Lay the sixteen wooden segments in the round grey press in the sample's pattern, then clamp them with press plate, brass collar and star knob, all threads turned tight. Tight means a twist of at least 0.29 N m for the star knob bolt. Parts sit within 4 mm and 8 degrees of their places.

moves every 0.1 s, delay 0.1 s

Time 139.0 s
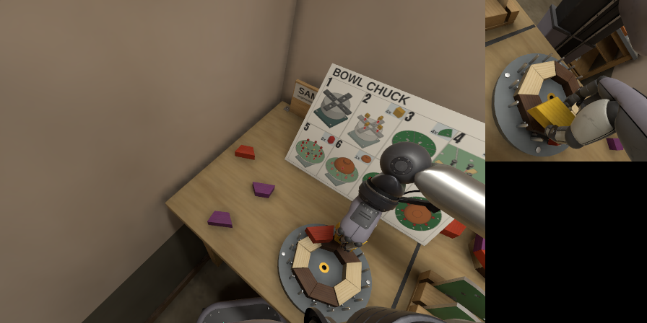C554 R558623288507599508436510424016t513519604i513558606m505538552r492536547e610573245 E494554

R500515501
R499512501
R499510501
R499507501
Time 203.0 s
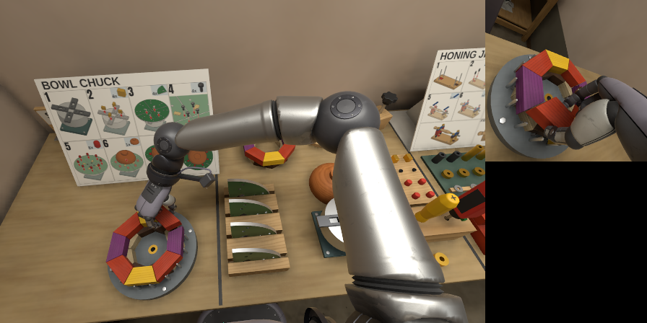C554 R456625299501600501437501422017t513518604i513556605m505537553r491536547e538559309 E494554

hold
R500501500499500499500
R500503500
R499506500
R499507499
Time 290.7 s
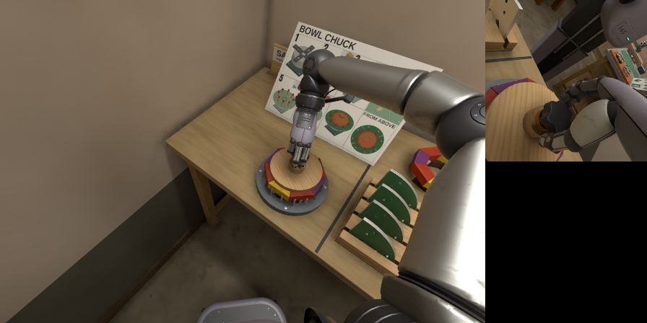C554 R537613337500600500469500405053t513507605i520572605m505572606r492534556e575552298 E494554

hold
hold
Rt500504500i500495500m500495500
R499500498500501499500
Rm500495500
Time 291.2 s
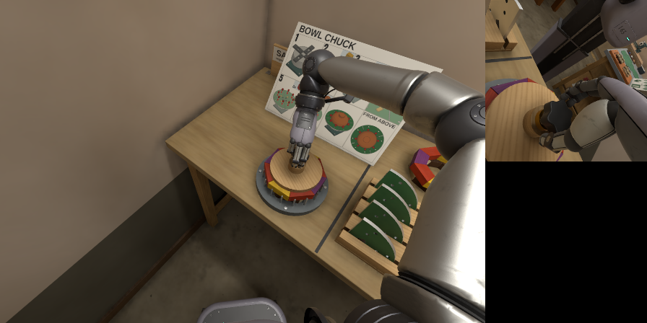C554 R537613337500600500469500405049t513508605i520570605m505570606r492534556e575552298 E494554

R499499498500504499500t500504500i500495500m500494500
R499499499500513500500i500495500m500494500
R499499499500526500500t500504500i500495500m500494500
R499499499501542500500t500499500i500495500m500494500
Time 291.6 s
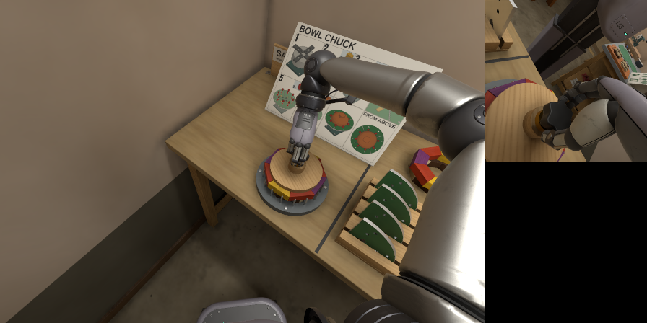C554 R537613336500600500461500408039t513512605i520564606m505563606r492534556e576552297 E494554

R500499499501554500500i500497500m500499500
R499499500501562500500t502517497i499492499m499491497r500500499
R499500500500565501500t503535489i498485496m499483493r500500497
R499500501500566501500t505545481i497478492m499476489e537502458
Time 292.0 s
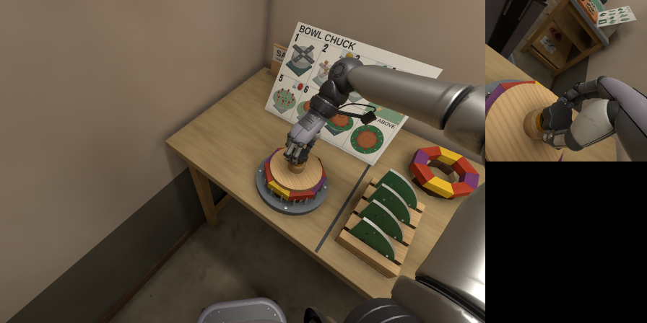C554 R537613336501600500415501448036t512513605i520561606m505563606r492534555e586551290 E494554

R499499500500566501500
R499499500501566500500t505544481i498476492m498474489r500500498
R499499500501565500500r500500498
R499499501501560501500i498476491r500500498e507478472
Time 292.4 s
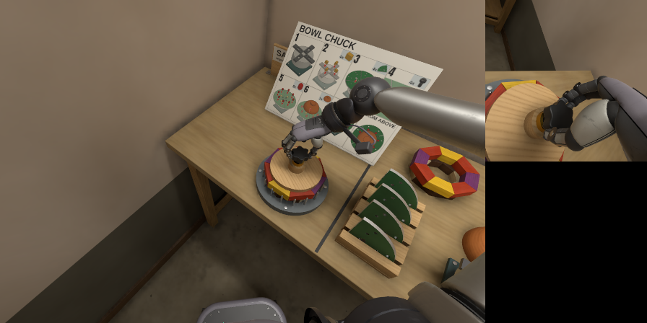C554 R537613337502600499403502523034t512515605i519561605m503562606r492534552e597551276 E494554

R499499501501554501500e488456483
R500499501501547501500t504544480r500500498
R501499500501538500500
R501499500501530500500e438432502
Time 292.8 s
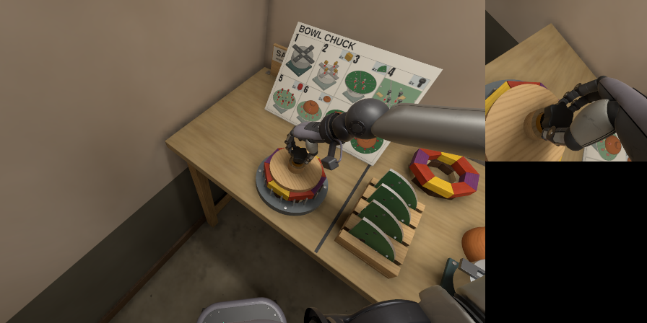C554 R536613337501600499435501576034t514514605i517561605m500560605r492534550e595538269 E494554

R501499498500525500500t501544479r500501498e446450503
R501499498500524500500e473477501
R501499498500524500500
R502499499501534500500t501543480m504475488r500501499e516515503
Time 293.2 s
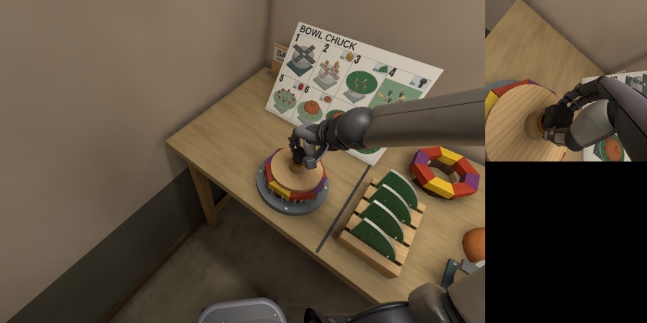C555 R537613336500600499460501592034t513515604i517561605m500561606r492534548e579520269 E494554

R502499499501547499500
R502499499501559499500
R503499498501564499500
R503499498501566499500
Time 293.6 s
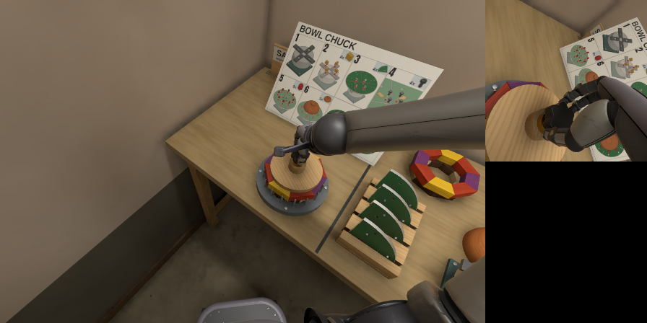C555 R536613337500600499513501599034t512515604i517561605m499561606r492535547e580523272 E494554

R502499497501566499500t500543481m505474488r500501500
R502499496500564498500
R501499496500559499500i499477492m501475488
R501499496500552499500t507544481i497479493m494477490
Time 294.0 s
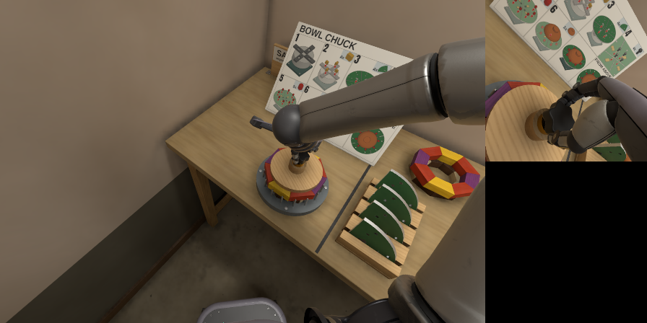C555 R537613337499600500577500563032t503515603i521558605m512562606r492536547e565521282 E494554

R501498494500546499500t514543482i497481493m494475490
R502498492499540499500t517542482m496473488e482509515
R501498493499536500500t520542482e488510514
R500498493498530500500e492510512
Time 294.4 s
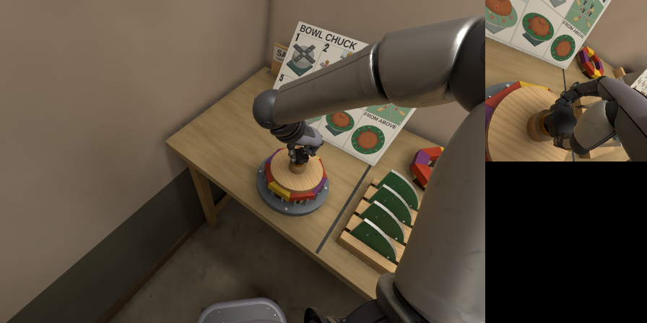C555 R537613337500600502599499516030t498516602i522556604m512562606r492536547e554522287 E494554

R499498493498525500500t522543482e494508509
R499498494498517500500
Rt523544480i495481493m492472487
R498498494t524544480
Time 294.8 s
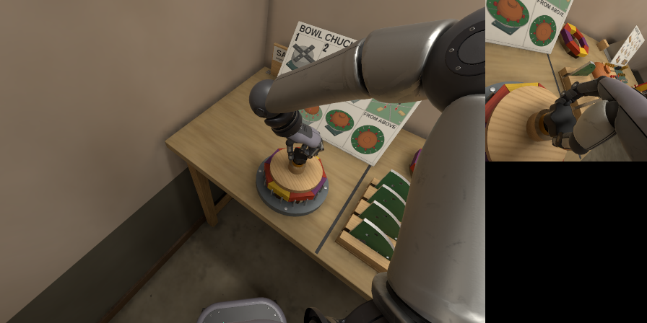C555 R537613337501600501600499490031t499516603i522556604m512563606r492536547e551525290 E494554

hold
Rt524545478
Rt521544481i496481493m495473488
Rt510521496i498491497m497488496
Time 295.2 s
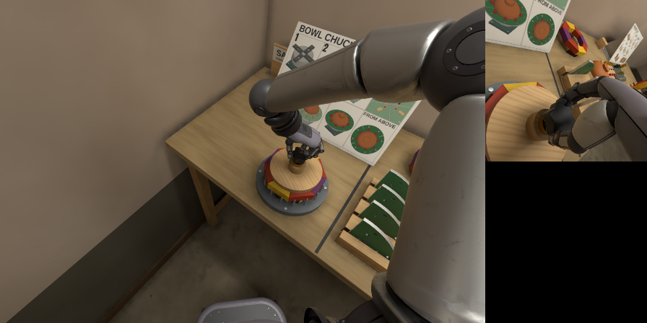C555 R537613337501600501599499490033t505514604i521558605m508563606r492536547e551525291 E494554

Rt497500500i500499500m501500500
R498499495499501500500t497499499i501501500m502501500
R499499495499499500500t498498499i500502500m502502500
R499499496499491500500t499497499i500503499m501503499
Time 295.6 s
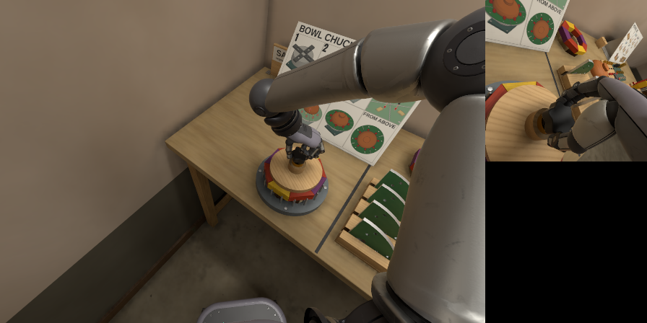C555 R537613337501600501599499489038t504512603i521561605m509565606r492536547e551525291 E494554

R499499498499479500500t503492500i499508500m500508499r500499503
R499499499500463500500t506492501i499513500m498510499r500498505e514490487
R499499500500448500500t507495501i499509500m497505499r500498506
R499499499500438500500t505499501i499504500m497500500e533489476
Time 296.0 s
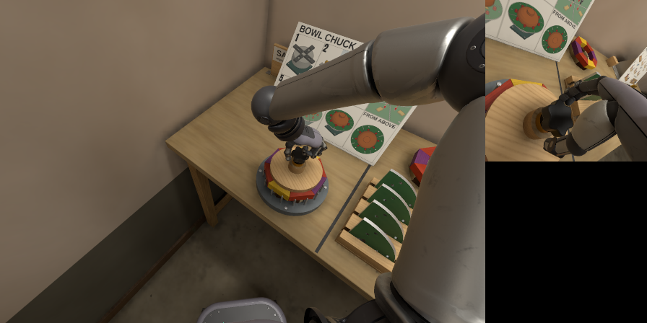C554 R538613337501600500599499517055t507505604i521571605m508574605r492535551e553523289 E494554

R498499499499434500500t504501501r500500503
R498499499499433500500r500500502
R498499499500433500500t501501500r500500502e551504470
R498499499500433500500t501501500
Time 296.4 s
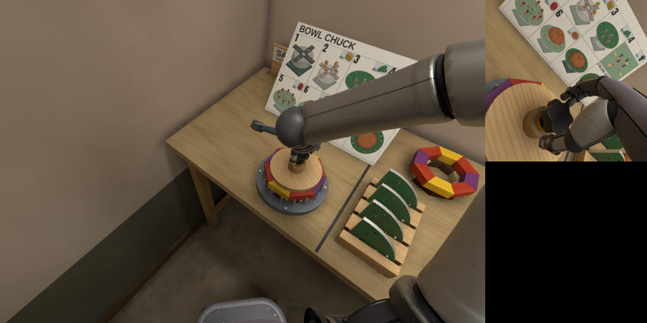C554 R537613337500600499558500581054t512505605i520573605m506573605r492534555e565520281 E494554

R498499499500434500500
R498499499500443500500
R498499499501456500500
R497499500500467500500
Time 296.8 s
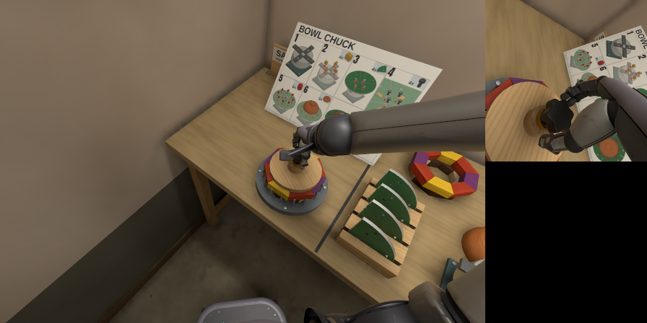C554 R537613337500600499489501599054t513506605i520573605m506573605r492534555e580523272 E494554

R498500500500473500500e490490496
R499499501500475500500e495495498
R499499501501474500500
R499499501501470500500
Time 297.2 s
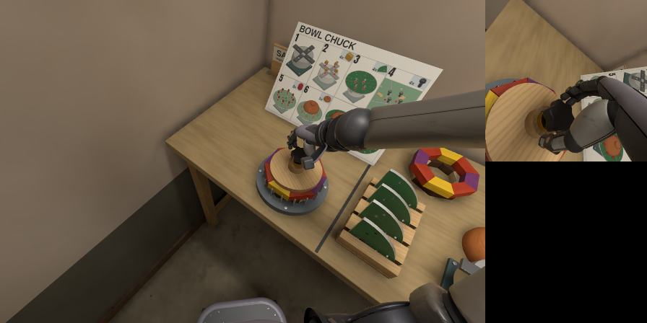C554 R537613337501600499457501590054t513506605i520573605m506573605r492534555e579521269 E494554

R499500499500468500500
R500500499500475500500
R499499499500486500500
hold
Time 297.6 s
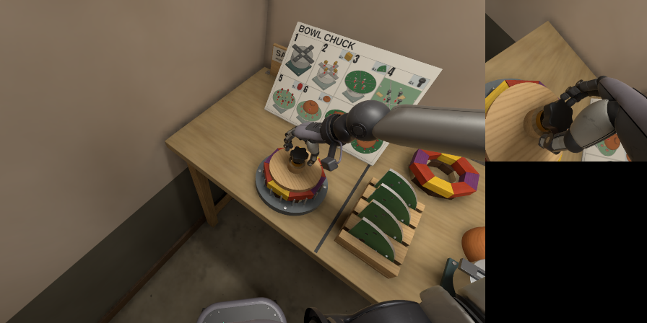C554 R536613337500600500431500572054t513506605i520573605m506573605r492534555e594537268 E494554

hold
hold
hold
hold
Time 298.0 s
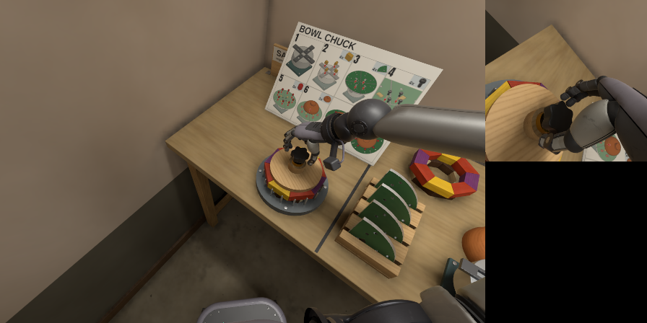C554 R536613337500600500429500571054t513506605i520573605m506573605r492534555e596539268 E494554

R500499499
hold
hold
R500500500
hold
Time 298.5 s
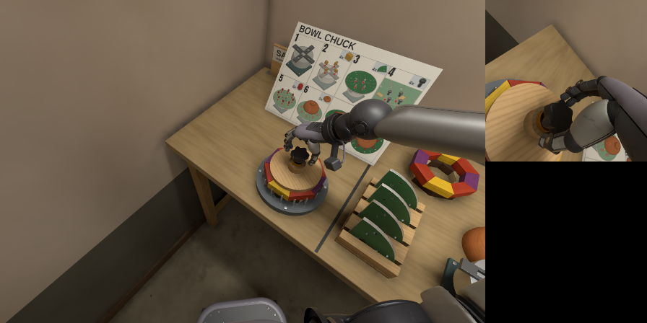C554 R537613337500600500429500571054t513506605i520573605m506573605r492534555e596539268 E494554

hold
hold
R498499500500501500500t500505500i500495500m499495500
R498499500500502500500
Ri500495500m500495500
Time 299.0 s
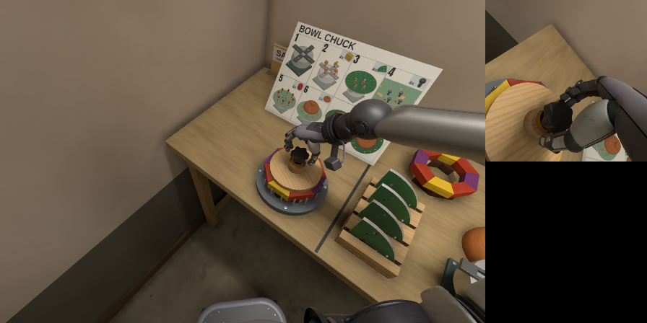C554 R537613337500600500430500571049t513508605i520570605m505570605r492534555e596539268 E494554

R499499500500504500500t500504500i500495500m500495500
R499500500500513500500t500504500i500495500m500495500
R499500500500522500500t500504500i500495500m500495500e461452503
R499499500500521500500t500504500i500495500m500499500
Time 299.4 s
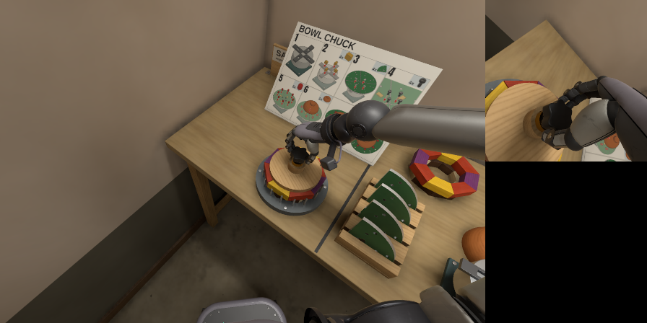C554 R536613337500600500436500577039t513513605i520564605m505565606r492534555e594536268 E494554

R499499499500514500500t500499500i500495500e469469502
R500499500500511500500t502509499m500494498e469474503
R500500500500513500500t504528493i499489497m499485495r500500498e464474504
R500500499500517499500t506542484i498481494m499478492
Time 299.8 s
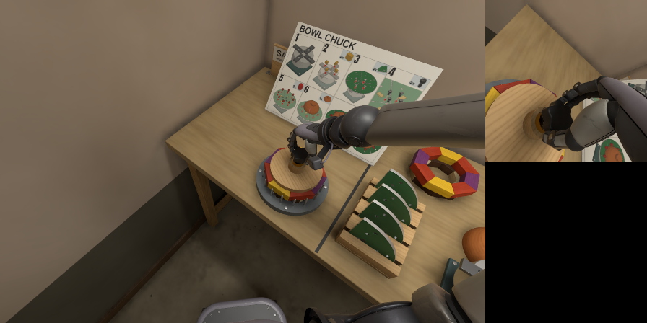C554 R537613337500600500452500588038t511513605i520561606m506565605r492534555e582523269 E494554

R498499498500518500500t507544480i497479492m499478491r500500497
R499499499500518500500t509544480i496476492m500477491
R499498500500514501500r500500498
Rt513543480m500476491r500500498e509507501
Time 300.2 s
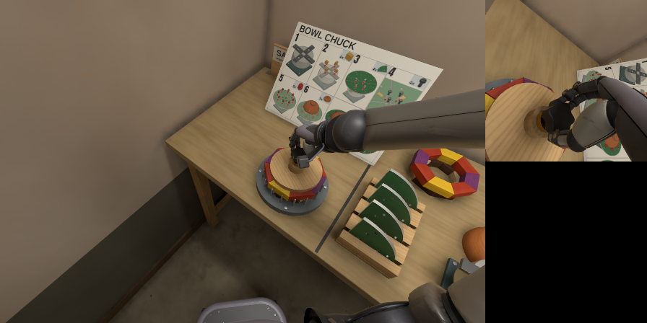C554 R537613337500600500470500595033t506516604i521561605m505563605r492534552e578520269 E494554

Rt515543480r500500498
hold
R500499500t517544479r500500498
R500499500500503499500
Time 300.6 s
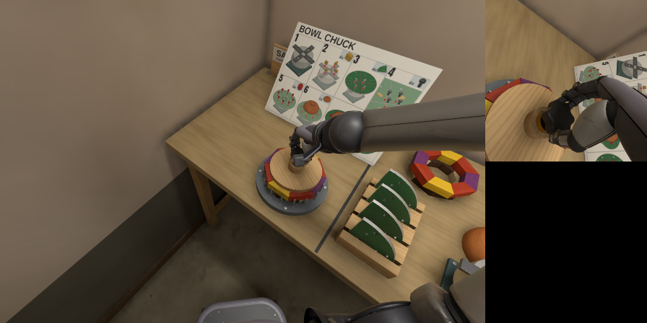C554 R537613337500600500474500596032t505516604i521560605m506562605r492534550e580522270 E494554

R500499500500514499500
R500499501500526500500t518544478i496476491m499476490r500501498
R500499501500526500500
R500498500500518500500t521544478
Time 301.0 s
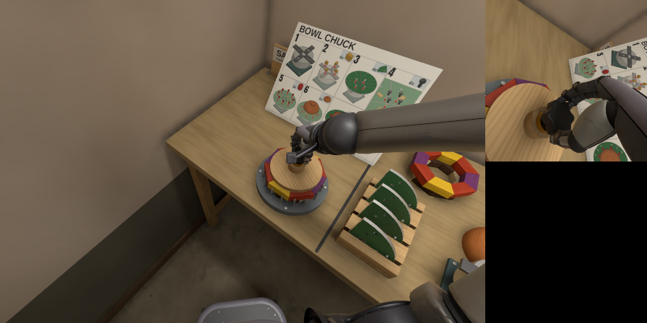C554 R537613337500600500490500599032t502516603i522560605m507562605r492535548e581523271 E494554

R500498500500516499500t524544478r500501499
R500498500500521499500
R500498500500525499500
R500499500500524500500t525544477i494476490m496476489
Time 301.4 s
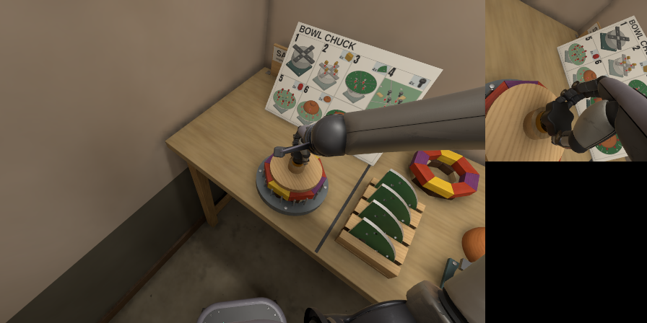C554 R537613337500600500509500600031t501517603i523559605m508561605r492536547e579523273 E494554

R499498500500517500500
hold
R499498499
Rt526544478i494475490
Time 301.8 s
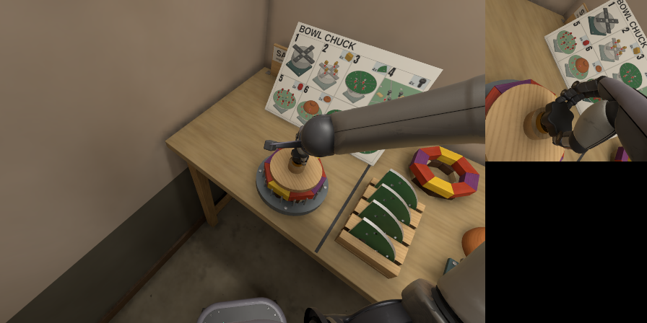C554 R537613337500600500525500597030t500517603i523559605m508561605r492536547e575522275 E494554

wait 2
Ri492474489
hold
R497497499
Ri487475488
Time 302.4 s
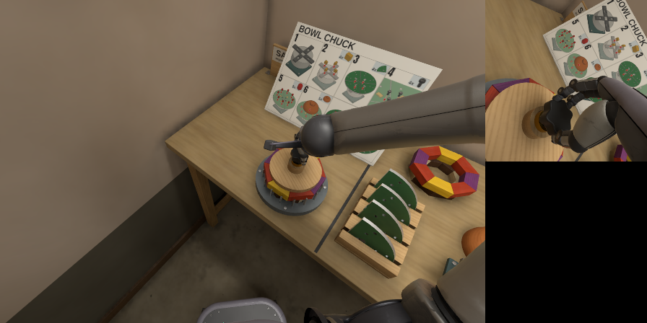C554 R537613337500600500526500596028t503518603i530556604m508560605r492536547e575522275 E494554

hold
hold
Ri491474489
hold
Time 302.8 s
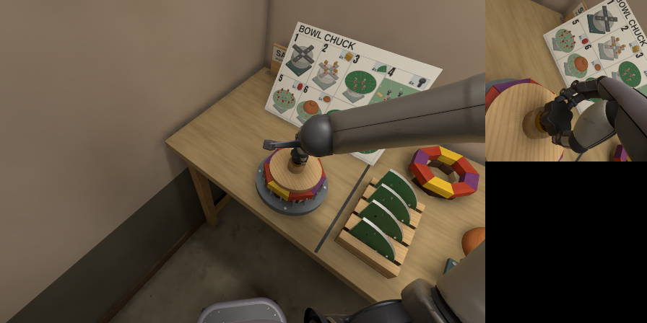C554 R537613337500600500526500597029t501517603i525559605m507560605r492536547e575522275 E494554

Rt516527493i492484495m498487496
R495496500t500502500i494499500m499499500
Rt498499499i496503500m499501500
R497495499t501498500i499503500m501502500
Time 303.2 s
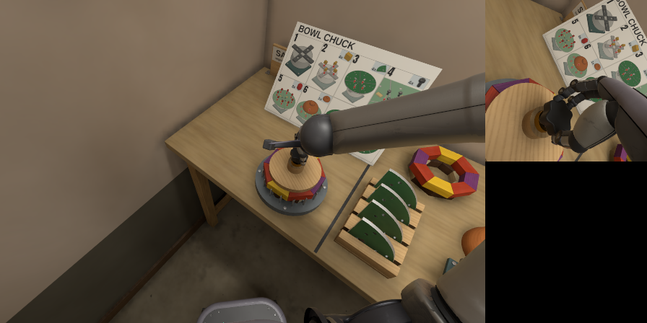C554 R537613337500600500527500596030t500517603i526559605m506561605r492536547e574521275 E494554

R498491498t502497500i499504500m501503500
R498485499t505493500i499507500m500506499r500499502
R498476499t510486501i499516500m499516499r500499504
R499464499t512487501i497514500m499514500r500498505
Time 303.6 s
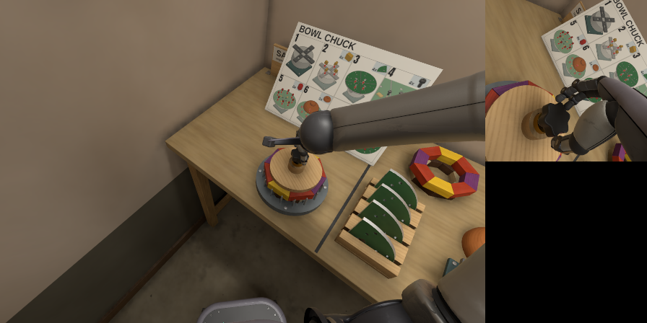C554 R537611337500600500527500596040t500512603i525564605m507565605r492536547e575520274 E494554

R499456499t508494501i496507500m499507500r500499505
R499453499t504500501m499500500r500499505e507492474
R499457499i498499500e510497480
R499465500r500500502e514504488
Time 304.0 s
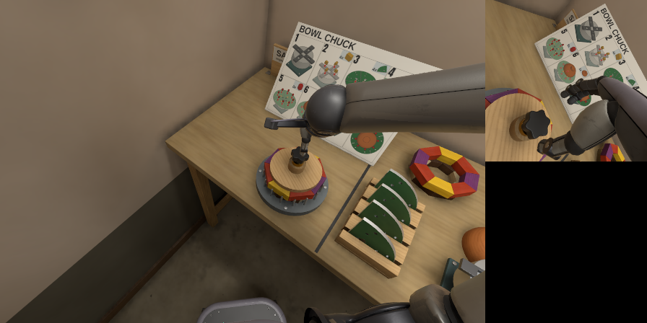C554 R537597337500600500528500596063t511501604i521576605m506577605r492534553e576517266 E494554

R499476500t501501500e513507494
R499487500e509506498
hold
hold
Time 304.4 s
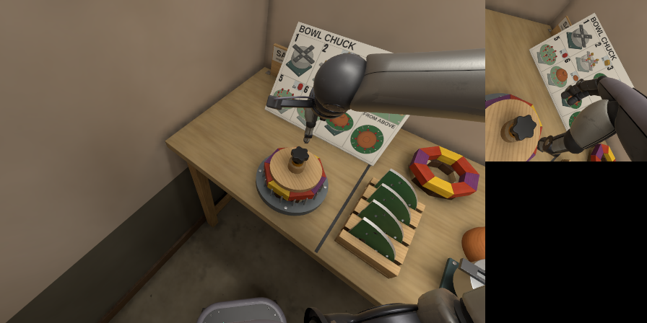C554 R537588337500600500528500596060t512503604i520576605m505576605r492534555e580518263 E494554

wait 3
R499500500
R500501500
hold
hold
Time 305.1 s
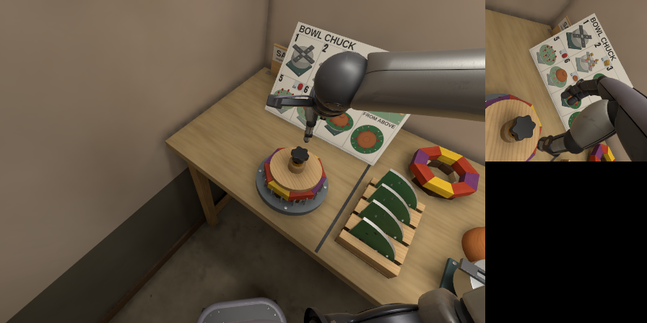C554 R537588337500600500528500596060t512503604i520576605m505576605r492534555e580518263 E494554

hold
hold
hold
hold
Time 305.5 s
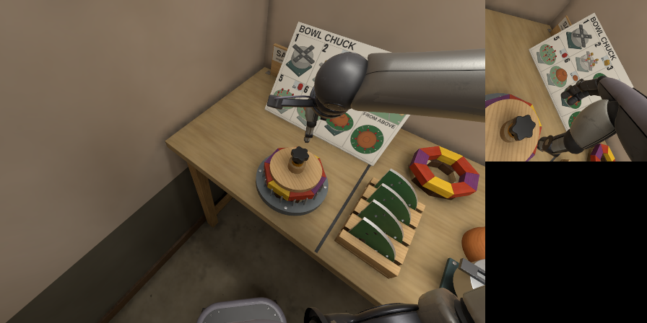C554 R537588337500600500528500596060t512503604i520576605m505576605r492534555e580518263 E494554

hold
hold
hold
hold
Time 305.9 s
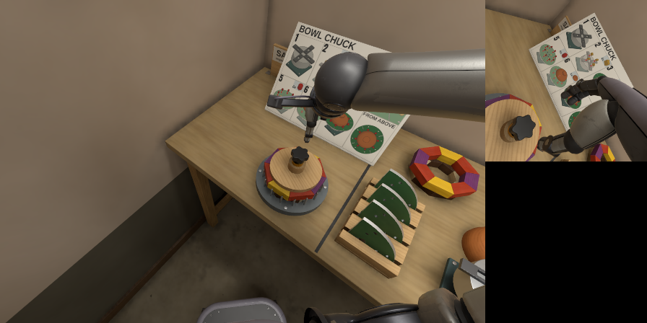C554 R537588337500600500528500596060t512503604i520576605m505576605r492534555e580518263 E494554

done
